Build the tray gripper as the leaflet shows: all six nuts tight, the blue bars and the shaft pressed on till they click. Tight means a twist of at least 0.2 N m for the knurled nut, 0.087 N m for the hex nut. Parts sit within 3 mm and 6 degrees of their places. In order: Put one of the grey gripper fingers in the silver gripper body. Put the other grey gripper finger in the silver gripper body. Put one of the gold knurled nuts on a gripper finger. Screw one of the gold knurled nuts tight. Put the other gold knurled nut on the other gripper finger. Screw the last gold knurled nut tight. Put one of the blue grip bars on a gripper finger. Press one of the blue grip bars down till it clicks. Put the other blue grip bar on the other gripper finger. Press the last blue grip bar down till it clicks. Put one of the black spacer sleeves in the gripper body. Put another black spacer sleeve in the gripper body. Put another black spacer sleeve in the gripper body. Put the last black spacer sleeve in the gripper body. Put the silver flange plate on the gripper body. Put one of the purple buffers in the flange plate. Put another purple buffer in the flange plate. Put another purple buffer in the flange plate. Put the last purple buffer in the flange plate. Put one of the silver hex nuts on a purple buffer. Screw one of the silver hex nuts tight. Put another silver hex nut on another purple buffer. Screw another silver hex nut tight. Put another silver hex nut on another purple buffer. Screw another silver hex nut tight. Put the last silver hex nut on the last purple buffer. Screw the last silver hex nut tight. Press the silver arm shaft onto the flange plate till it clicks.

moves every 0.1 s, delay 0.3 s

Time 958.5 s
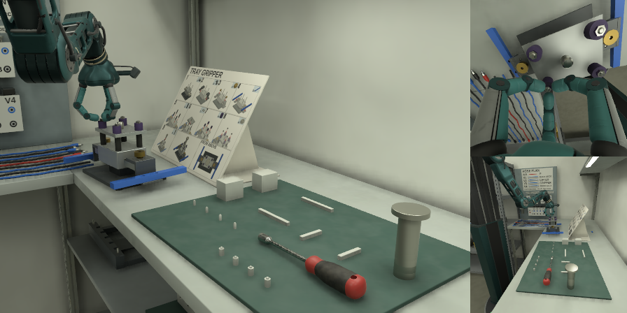C515 R415551541500600500483500401014t500485636i513508637m487508637e415508459

Rt500505500i495497499m505497499
R500500500499501500500t500499500i495497499m501500499
R500501499499505500500t500501499i498499498m503498498
R500501499500523500500t500503497i496497496m505497496
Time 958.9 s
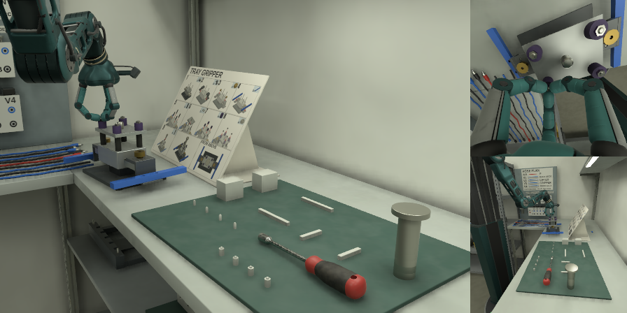C515 R415551541500600500483500401006t500488637i509505637m490506637e415508459

R500501500500544500500
R500501500500555500500
R500501500500558500500
R500501500499559500500
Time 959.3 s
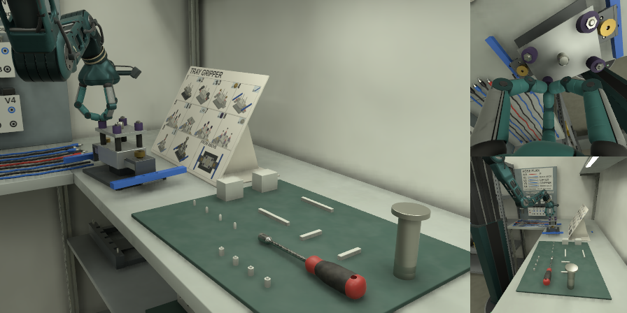C515 R415551541500600500462500407005t500488636i508505637m490506637e414507459

R500501501499559500500
R501501501499559500500
R501501501500558499500
R501501500500556499500
